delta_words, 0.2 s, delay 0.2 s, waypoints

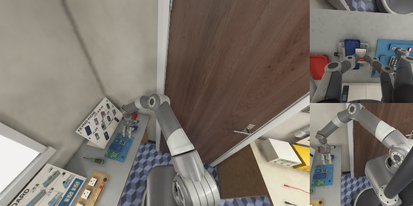R -243 934 563, 0 100 -1, -25 -1 -97, 10, tips 0 -18 176, 30 101 174, 0 16 179, -30 101 174. Base. Camera 1001, 0 71 70, 100 0 0

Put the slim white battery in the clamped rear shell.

R right 14 down 6 away 22 tipaway 1 close 10t500505498i500500500m500491497r500500500 B500500500
